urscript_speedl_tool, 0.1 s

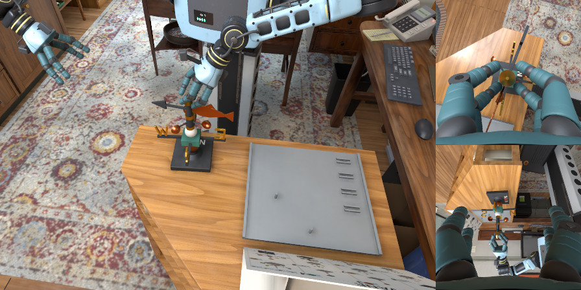R -419 516 763, 64 76 -9, 13 0 99, 112, tips 19 -66 131, 19 66 131, -19 66 131, -19 -66 131. L -77 549 654, -54 84 -6, -12 0 99, 21, tips 19 18 131, 19 -19 131, -19 -18 131, -19 16 131. Base. Camera 1584, 1 75 66, 100 -1 0

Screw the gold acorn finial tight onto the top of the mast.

speedl(in_tool([0.000, 0.000, 0.000, 0.00, 0.00, 0.00]), a=5) # right
rq_move(0) # right
set_thumb([0.000, 0.000, 0.000]) # right
set_index([0.000, 0.000, 0.000]) # right
set_middle([0.000, 0.000, 0.000]) # right
set_ring([0.000, 0.000, 0.000]) # right
speedl(in_tool([-0.002, 0.006, 0.003, 0.00, 0.00, 0.00]), a=5) # left
rq_move(223) # left
set_thumb([0.000, -0.014, 0.000]) # left
set_index([0.000, 0.013, 0.000]) # left
set_middle([0.000, 0.016, 0.000]) # left
set_ring([0.000, -0.026, 0.003]) # left
set_base([0.000, 0.000, 0.00])
